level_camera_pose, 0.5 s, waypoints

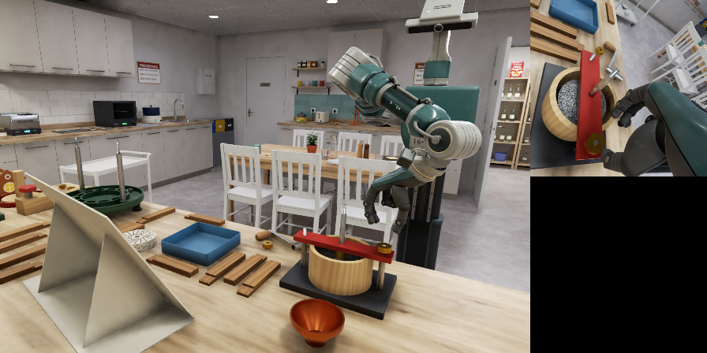R 264 267 676, -1 100 3, -55 -3 84, 43, tips 15 18 124, 24 75 125, 6 76 125, -10 40 66, -21 39 60. Base. Camera 447, 0 24 97, 100 -1 0
R566567419499600503445497584043t500500500i500500500m500500500r500500500l500500500 B500500500

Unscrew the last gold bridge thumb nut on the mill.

R566579417500600502449498586043m500501500r500500499
